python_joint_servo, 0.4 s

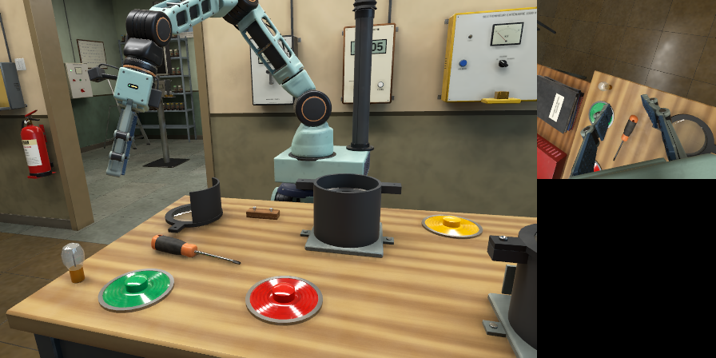R joints 70 32 59 96 -39 48 55, 559 -269 181, 35 -15 -93, -78 -59 -20, 65. Torso joints 317. Camera 1094 252 341, -90 -34 -28, -34 94 -4
arm.servo_j([1.229, 0.561, 1.031, 1.672, -0.677, 0.843, 0.968])
arm.gripper.move(0.065)
torso.move(0.317)

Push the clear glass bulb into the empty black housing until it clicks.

arm.servo_j([0.908, 0.889, 0.968, 1.194, -0.794, 1.164, 0.531])
